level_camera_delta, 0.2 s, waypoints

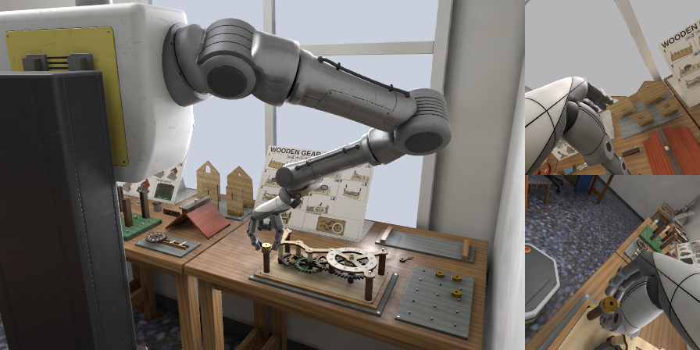R 2 513 1026, 1 100 1, -94 1 33, 29, tips 15 28 134, 26 73 135, 7 73 135, -11 44 71. L -284 237 1387, 0 100 0, -33 0 -94, 104, tips 9 10 133, 25 -112 135, 7 -113 135, -11 -113 131. Base. Camera 607, -1 29 96, 100 2 0

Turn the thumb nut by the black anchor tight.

R500499501498446501501t500501500i500500500m500501500r500500500 L500500500500500500500 B500500500
